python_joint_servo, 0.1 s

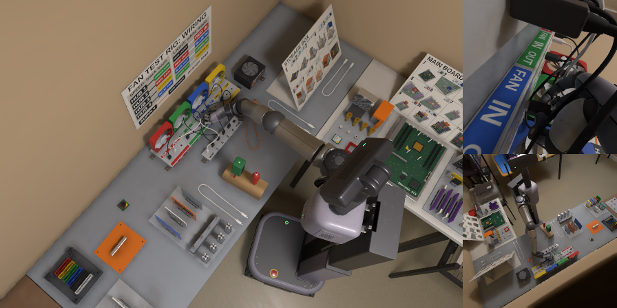R joints 84 24 -19 50 -58 65 -19, 630 -370 842, 81 -21 -55, 34 93 14, 1, tips 10 34 87, 14 58 93, 6 38 52, -9 37 47. Torso joints 826. Base. Camera 344 392 2443, 6 -36 -93, -96 -29 5
arm.servo_j([1.472, 0.415, -0.335, 0.879, -1.004, 1.130, -0.326])
arm.gripper.move(0.001)
arm.move_thumb(0.010, 0.034, 0.087)
arm.move_index(0.014, 0.058, 0.093)
arm.move_middle(0.006, 0.038, 0.052)
arm.move_ring(-0.009, 0.037, 0.047)
torso.move(0.826)
base.move(0.000, 0.000, 0.000)

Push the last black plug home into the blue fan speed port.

arm.servo_j([1.419, 0.426, -0.346, 0.785, -1.045, 1.154, -0.270])
arm.gripper.move(0.000)
arm.move_thumb(0.020, 0.060, 0.065)
arm.move_index(0.024, 0.020, 0.060)
arm.move_middle(0.006, 0.038, 0.053)
